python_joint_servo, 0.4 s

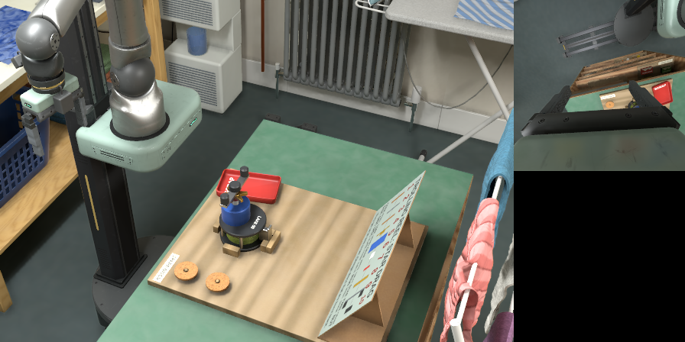R joints 28 6 -52 98 5 79 -70, 143 -410 317, 0 0 -100, 17 99 0, 110. Torso joints 527. Camera 992 -1269 1190, -32 69 -65, 91 42 -1
arm.servo_j([0.483, 0.099, -0.906, 1.707, 0.079, 1.373, -1.229])
arm.gripper.move(0.110)
torso.move(0.527)

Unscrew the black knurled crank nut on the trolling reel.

arm.servo_j([0.303, 0.054, -0.839, 1.744, 0.038, 1.361, -0.404])
